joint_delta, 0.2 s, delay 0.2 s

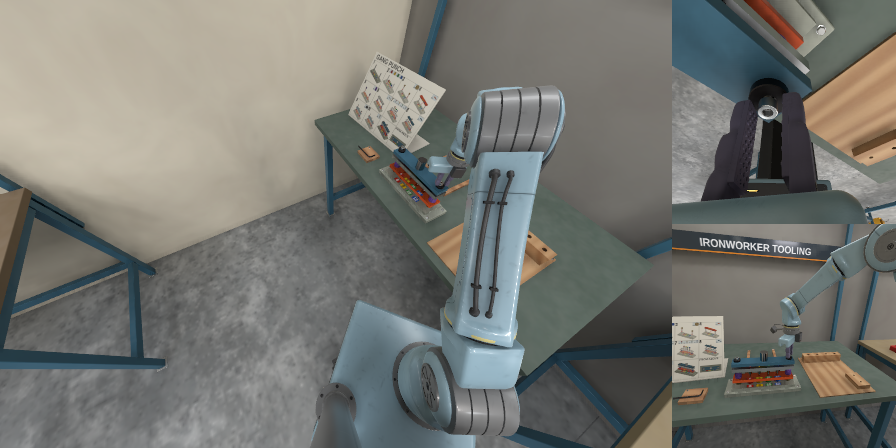R joints -20 43 -23 88 2 62 139, 627 58 150, -1 0 -100, 27 -96 0, 20. Torso joints 582. Camera 5 210 700, 51 20 -84, 36 -93 0

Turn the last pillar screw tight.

R572492623486400486122500
